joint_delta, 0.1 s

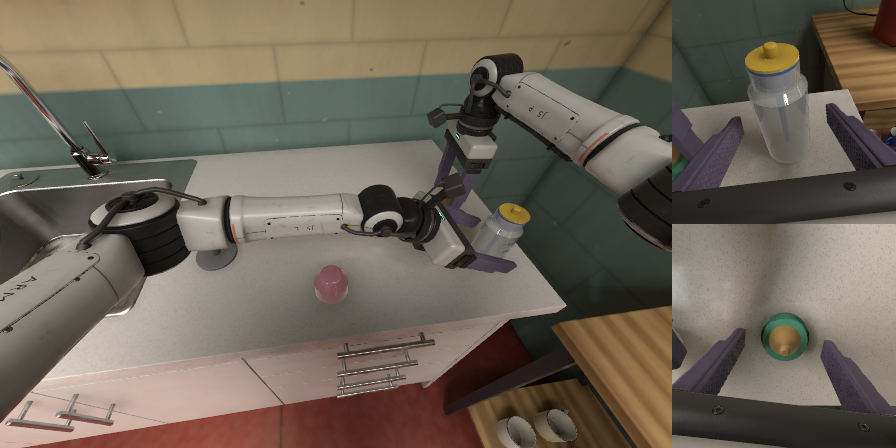R joints 85 25 -74 48 -103 97 -68, 622 -261 40, 0 0 -100, 100 0 0, 92. L joints 75 2 -91 82 -107 24 3, 456 -285 63, 16 -88 -46, -98 -18 0, 100. Torso joints 374. Base. Camera 150 1 433, 69 1 -73, 1 -100 0

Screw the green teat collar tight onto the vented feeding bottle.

R483500496500496480499500 L493449488433521483473500 T499 B500500500
